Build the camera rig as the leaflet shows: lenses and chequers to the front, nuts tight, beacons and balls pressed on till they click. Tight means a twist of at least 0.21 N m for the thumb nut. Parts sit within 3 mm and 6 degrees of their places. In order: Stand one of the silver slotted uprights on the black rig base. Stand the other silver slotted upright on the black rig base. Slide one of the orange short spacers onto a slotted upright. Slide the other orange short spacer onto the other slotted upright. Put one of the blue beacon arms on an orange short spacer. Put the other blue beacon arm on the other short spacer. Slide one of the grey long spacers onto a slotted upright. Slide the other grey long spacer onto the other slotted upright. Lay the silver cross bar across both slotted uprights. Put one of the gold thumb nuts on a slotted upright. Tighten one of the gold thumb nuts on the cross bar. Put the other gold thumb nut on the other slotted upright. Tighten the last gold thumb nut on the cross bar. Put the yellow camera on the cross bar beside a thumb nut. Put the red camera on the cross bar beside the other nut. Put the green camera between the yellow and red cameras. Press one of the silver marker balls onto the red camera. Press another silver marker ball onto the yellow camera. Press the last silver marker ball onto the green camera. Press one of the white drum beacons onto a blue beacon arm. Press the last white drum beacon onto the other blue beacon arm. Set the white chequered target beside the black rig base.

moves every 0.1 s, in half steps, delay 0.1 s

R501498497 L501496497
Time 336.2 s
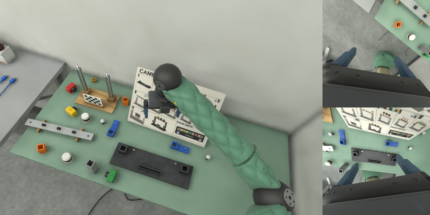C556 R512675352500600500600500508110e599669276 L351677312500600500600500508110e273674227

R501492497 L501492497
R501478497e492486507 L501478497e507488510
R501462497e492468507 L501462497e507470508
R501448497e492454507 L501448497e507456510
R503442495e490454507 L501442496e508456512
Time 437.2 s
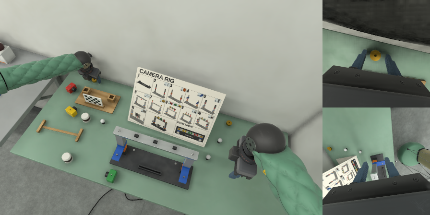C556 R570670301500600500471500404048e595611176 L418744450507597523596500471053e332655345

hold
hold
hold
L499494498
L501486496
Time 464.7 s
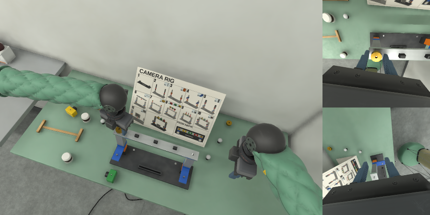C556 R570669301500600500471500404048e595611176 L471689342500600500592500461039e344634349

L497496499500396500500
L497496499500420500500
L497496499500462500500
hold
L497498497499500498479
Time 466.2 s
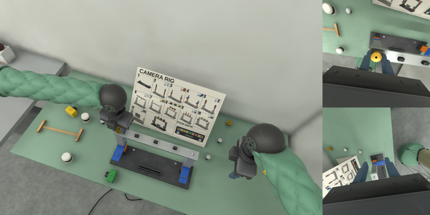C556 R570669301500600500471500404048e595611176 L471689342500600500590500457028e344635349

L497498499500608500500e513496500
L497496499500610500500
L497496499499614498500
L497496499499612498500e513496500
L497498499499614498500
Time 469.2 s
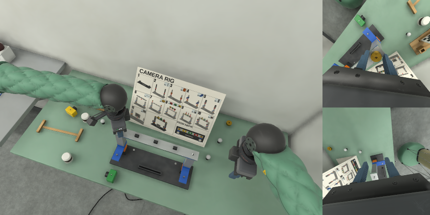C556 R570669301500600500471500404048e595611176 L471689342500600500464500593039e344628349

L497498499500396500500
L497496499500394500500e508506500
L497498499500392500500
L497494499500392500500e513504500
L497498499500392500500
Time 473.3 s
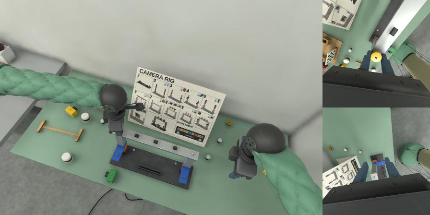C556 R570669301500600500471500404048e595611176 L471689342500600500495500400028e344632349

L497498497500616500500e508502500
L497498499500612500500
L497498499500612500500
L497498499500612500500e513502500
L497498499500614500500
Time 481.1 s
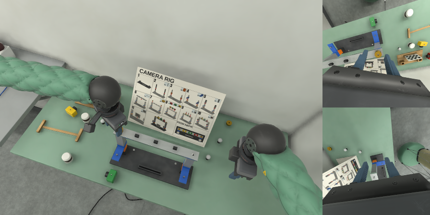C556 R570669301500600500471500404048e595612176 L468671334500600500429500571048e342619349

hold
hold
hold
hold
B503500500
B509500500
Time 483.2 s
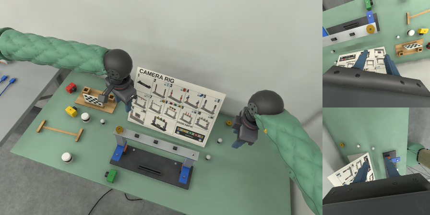C556 R577669327500600500472500404048e602611206 L474669358500600500429500570048e346619374

hold
hold
hold
hold
hold
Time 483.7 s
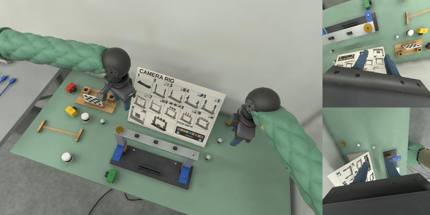C556 R576669329500600500472500404048e602611208 L473669360501600500428500570048e345620375

hold
hold
R509506501500496500504 L494502500500496500524 B500500500
R525514505500492500500 L488506502498490501500
R543526510500486500500 L478512505498480501500
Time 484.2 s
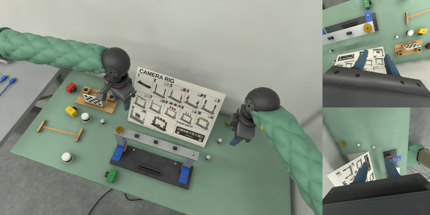C556 R576670330500600500473500404051e601611209 L472669360500600500427500569048e344620374

R563538514500480500500 L476514503497472503500
R578552522500474500500 L473520506495466504500
R580558529502472499500 L469524510495462504500
R575564537501470497500e499506530 L464526511495462504500
R568568544501468497500e497508545 L465522509494462502500
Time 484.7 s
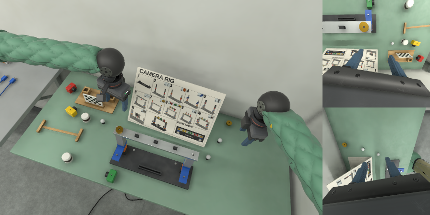C556 R593681336499600500492500400052e602614212 L466674362499600496412501548072e339623374

R558568551501466497500e495510558 L465520509494462502500e490508501
R551572555502466499500 L467522508494462502500e494510500
R545574561502464499500 L467522508494462502500e489510499
R534576567499466498500 L468524510494462500500
R523576572499466498500 L469524510494462500500
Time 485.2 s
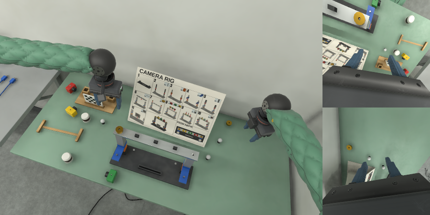C556 R609700349499600500522500403052e600616227 L458680365499600491401500515072e330626373

R512572578502466499500 L468522510494462500500
R504574578502466499500 L467522508496462499500
R496572581501468497500 L468522510496462499500
R487572584501468497500 L469524510494462500500
R480570582502468499500e457550602 L469524510493462498500e482512495
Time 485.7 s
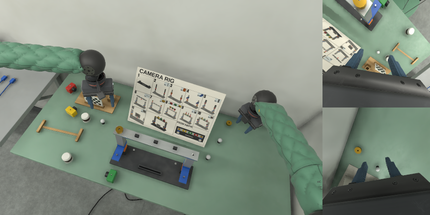C556 R612720369500600499550500413052e594624251 L450686368503599486402500481072e320631371

R478564570502474499500e457544589 L469522510495462497500
R481558559502480499500e458548574 L469522510495462497500
R484550541502486499500 L469524510495462497500
R488534523501492497500 L469524510494462495500
R492516509 L469522510494462495500
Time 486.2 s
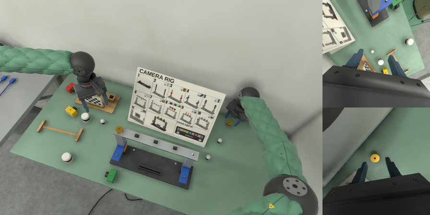C556 R609736385499600500567500426052e584634271 L444692370510598483413500451072e310635368

R496506501 L469522510494462495500
R497500499 L470522512496462495500
L469524514496462495500
L469524514496462495500
L469522514496462495500e476506489
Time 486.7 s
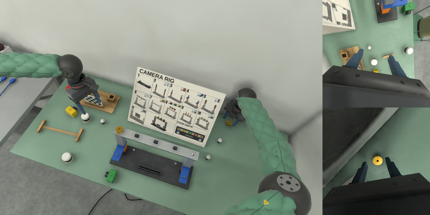C556 R608740387500600500568500427052e583635273 L436699374520597484437500422072e298640363

L471522513498462494500e480506490
L471524513498462494500
L468526512498462494500
L469524514498462494500
L469522514498462494500
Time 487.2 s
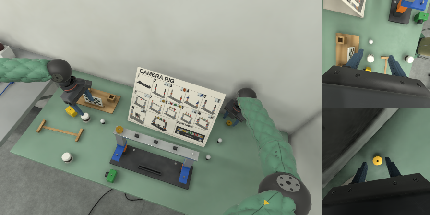C556 R608740387500600500568500427052e583636273 L429705378529595490467500406072e288643358

R497498499 L471522513498462494500
L469524514500462494500
L469524514500462494500
L467524515500462494500e481506487
L467522517500462494500
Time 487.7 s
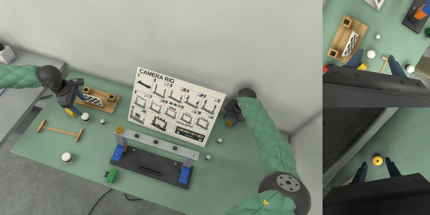C556 R608740387500600500568500427052e583636273 L421711382536593501501500400072e278646352

L467522517502462493500
L469524516502462493500
L467524515502462493500
L467522515502462493500
L467524515503462495500
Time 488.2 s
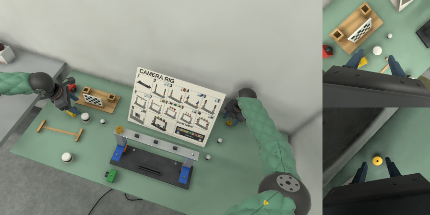C556 R608740387500600500568500427052e583636273 L413717386538591514535500406072e270649346

L466524517505462494500
L467524517505462494500
L466522517505462494500e498514494
L465524515505462496500
L465524515505462496500
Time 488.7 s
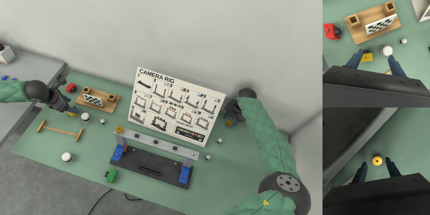C556 R608740387500600500568500427052e583636273 L405724391535589530565500424072e265653341

L471528513503466497500
L474528510503472497500
L481528506503482497500
L489524504502490499500
L494516502
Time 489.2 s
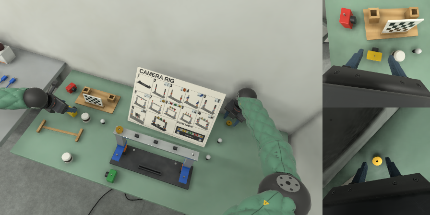C556 R608740387500600500568500427052e583636273 L399730394528587541583500444072e263658338

L497508499500498500500
L497502499
hold
hold
hold
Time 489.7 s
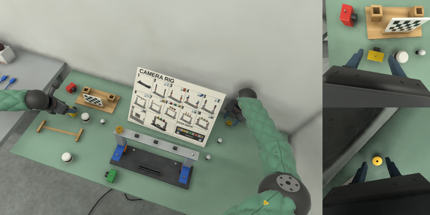C556 R608740387500600500568500427052e583636273 L398733394527587542584500446072e263659338

hold
R501498496 L500502500
R502498493 L503504501
hold
hold
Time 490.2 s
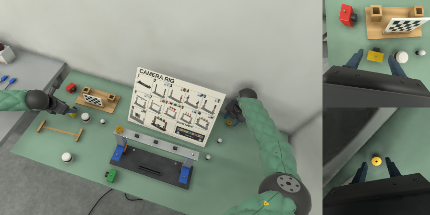C556 R609740386500600500568500427052e584636273 L399733394527587542584500446072e264659338

L497500499
R497498499
R497502499
R496514499
R496522499
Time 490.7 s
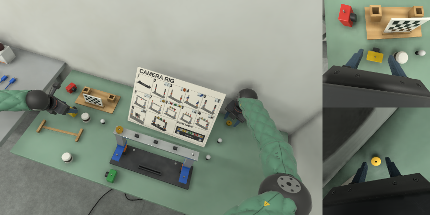C556 R609740386500600500568500427052e584636273 L399733394527587542584500446072e264659338

R496524499
R497516499
R499508496
R499500496
hold
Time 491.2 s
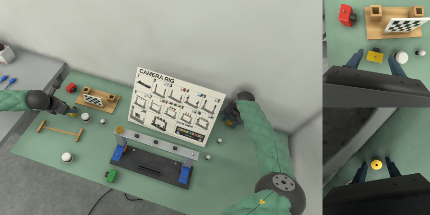C556 R609745387500600500568500427052e583639274 L399733394527587542584500446072e264659338

R497498499501500502466
R497498499
R497498499500500500500
hold
hold
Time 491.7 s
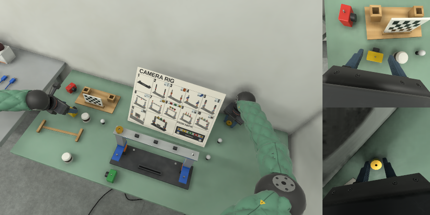C556 R609745386499600500568500427029e583639274 L399733394527587542584500446072e264659338

hold
R497494499
R497484497
R494466495500498500500
R491440492500492500500
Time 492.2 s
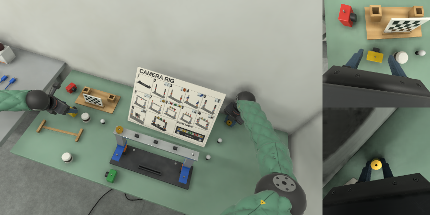C556 R609744386500600500568500427029e583639273 L399733394527587542584500446072e264659338

R488418489500486500500e515458481
R485400486500482500500e518450471
R482390483500480500500
R478388482500476500500
R477386480498474501500
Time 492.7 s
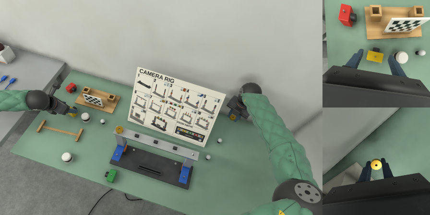C556 R606724384500600501577500436029e588627266 L399733394527587542584500446072e264659338

R476390478498476501500
R474390477498476501500e513458462
R470392472500474500500e515460460
R461398464500474500500e515464455
R454412454498476501500e517476447
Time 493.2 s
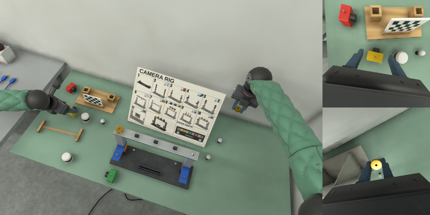C556 R601698379500600500588500453029e592614255 L399733394527587542584500446072e264659338

R445426446498476501500e517480442
R436448436498476501500e518488438
R425466429500474500500e519494433
R419484423498474501500e518504431
R418494419499474503500e518510429
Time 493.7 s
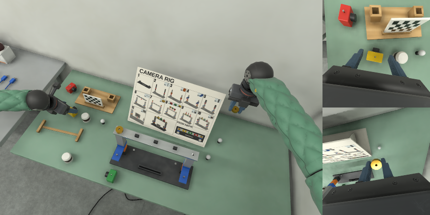C556 R586679363501600500597499475029e597608240 L399733394527587542584500446072e264659338

R418498419499476503500e516510430
R416498420500476500500
R413498418498476501500
R413498418498474501500
R418496419499474503500
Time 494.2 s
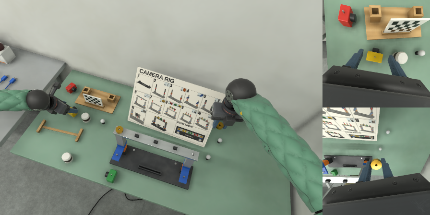C556 R566678342501600500600499498029e600610224 L399733394527587542584500446072e264659338

R418498421501476502500e505512444
R422504426500478500500
R432508438498480501500
R450516455498486501500
R468520472498492501500
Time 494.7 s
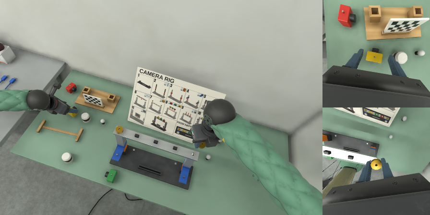C556 R547678323500600501598499518029e601612213 L399733394527587542584500446072e265659339

R485518486
R494512495
R497506499
R498502501
hold
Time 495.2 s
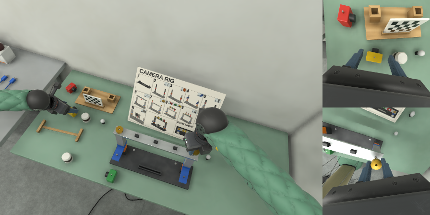C556 R543682319500600500598500522029e602614212 L400733395527587542584500446072e265659339

hold
hold
hold
R496498499
R494500502
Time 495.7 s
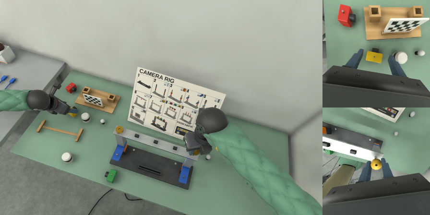C556 R543682319500600500598500522029e602614212 L400733394527587542584500446072e265659339

R492500502
R494500502
hold
hold
hold
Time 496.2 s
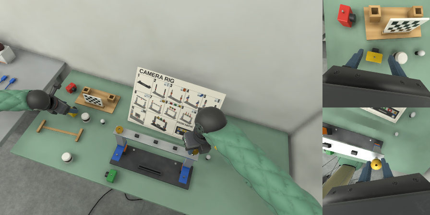C556 R542682320500600500598500522029e602614213 L400733394527587542584500446072e265659339

hold
hold
R497500499
R497506499
R498510501
